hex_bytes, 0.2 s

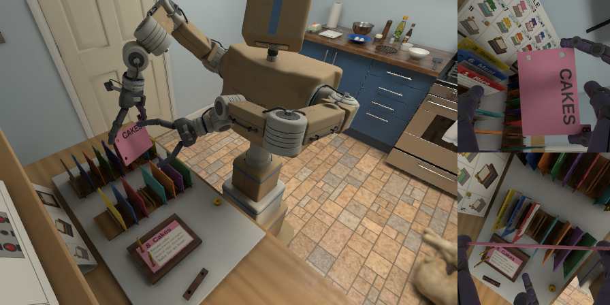R -301 478 625, -25 95 -16, 27 23 93, 126, tips 0 -83 141, 0 84 140. L -226 502 587, -93 30 -22, -36 -86 35, 126, tips 0 71 146, 0 -71 147. Base. Camera 786, 2 67 74, 100 -4 0

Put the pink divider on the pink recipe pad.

7B77B87E57D97C08A80008008008008008008007508B58AE7B981D7B7011800800800800800800800800800
